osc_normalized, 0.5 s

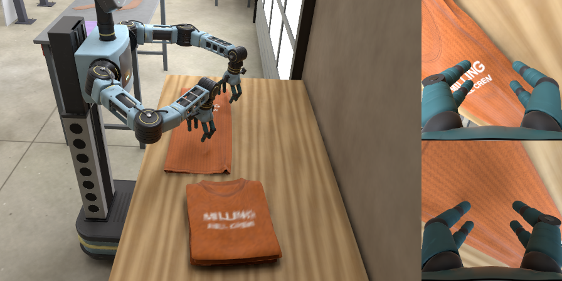R 434 -162 87, -14 5 -99, -71 69 14, 63, tips 18 -40 131, 19 39 131, -19 39 131, -19 -39 131. L 551 154 86, -15 6 -99, 71 -69 -15, 62, tips 18 39 131, 19 -39 131, -19 -40 131, -19 40 131. Base. Camera 501 -1464 1018, -1 80 -60, 100 3 3

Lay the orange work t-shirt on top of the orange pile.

[-0.217, 0.350, -0.036, -0.064, -0.054, -0.448, -0.14, 0.000, 0.000, 0.000, 0.000, 0.000, 0.000, 0.000, 0.000, 0.000, 0.000, 0.000, 0.000, -0.014, -0.332, -0.037, -0.072, -0.061, -0.444, -0.12, 0.000, 0.000, 0.000, 0.000, 0.000, 0.000, 0.000, 0.000, 0.000, 0.000, 0.000, 0.000, 0.000, 0.000, 0.000]
